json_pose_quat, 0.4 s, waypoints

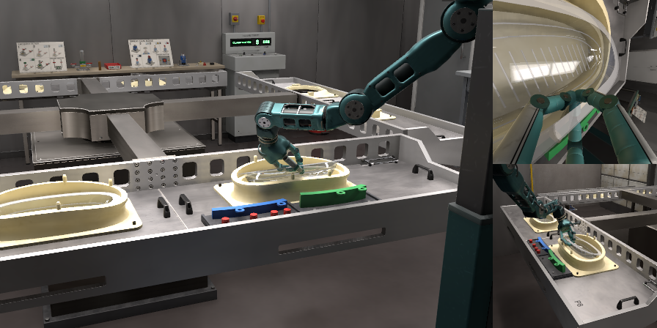R 473 246 1000, 5 -75 -66, -59 -56 58, 1, tips 0 -5 150, 6 3 152, -12 7 154. Base. Camera -1036 1012 1523, 89 -35 -29, -36 -93 0
{"arm": {"position": [0.473, 0.246, 1.000], "rotation": [0.382, 0.869, -0.276, 0.149], "gripper": 0.001, "thumb": [0.000, -0.005, 0.150], "index": [0.006, 0.003, 0.152], "middle": [-0.012, 0.007, 0.154]}, "base": [0.000, 0.000, 0.000]}

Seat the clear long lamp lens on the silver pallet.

{"arm": {"position": [0.473, 0.247, 1.000], "gripper": 0.021, "thumb": [0.000, -0.018, 0.152], "index": [0.014, 0.008, 0.152], "middle": [-0.020, 0.011, 0.153]}}
